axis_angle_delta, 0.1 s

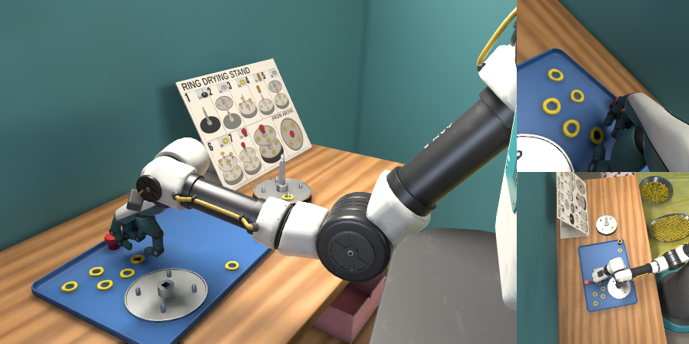R 628 -210 22, -1 0 -100, 100 -5 -1, 17, tips 17 24 106, 17 70 107, 6 43 74, -10 41 66, -21 39 60. Base. Camera 137 380 502, 36 -85 -39, -92 -39 0

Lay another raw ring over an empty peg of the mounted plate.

position: 0.1 0.0 -0.2; gripper: 1.8; thumb: 0.0 0.0 0.0; index: 0.0 0.0 0.0; middle: 0.0 0.0 0.0; ring: 0.0 0.0 -0.1; little: 0.0 0.0 0.0
base: 0.0 0.0 0.0
